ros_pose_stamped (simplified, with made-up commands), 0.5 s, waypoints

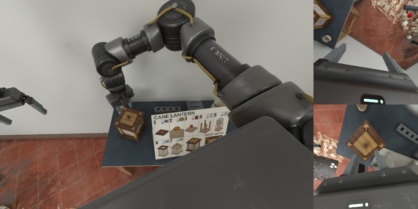R 501 -21 266, 0 0 -100, 31 -95 0, 50. L 540 340 371, 0 0 -100, 2 100 0, 110. Base. Camera 117 -29 775, 54 -24 -81, -40 -92 0
right_pose: {position: {x: 0.5014, y: -0.0214, z: 0.2660}, orientation: {x: 0.988, y: 0.155, z: -0.001, w: 0.002}}
right_gripper: {position: 0.0503}
left_pose: {position: {x: 0.5399, y: 0.3401, z: 0.3710}, orientation: {x: 0.011, y: 1.000, z: -0.002, w: 0.000}}
left_gripper: {position: 0.1100}
base: {forward: 0.0000, left: 0.0000, turn_left: 0.000}

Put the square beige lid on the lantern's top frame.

finished: true
